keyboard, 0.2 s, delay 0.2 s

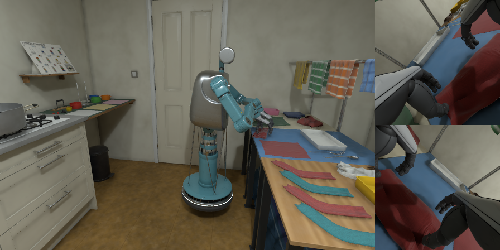R 587 511 1492, 3 100 -1, 94 -3 -33, 68, tips 15 5 124, 21 88 125, 4 88 125. L 663 515 1644, 3 100 -1, -87 3 49, 41, tips 15 -19 124, 21 -75 125, 4 -75 125. Base. Camera 1322, 0 29 96, 100 0 0

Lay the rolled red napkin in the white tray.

R> d2 r1 w3 x6 thumb 0 5 0 index 0 -6 0 middle 0 -5 0 L> d1 f1
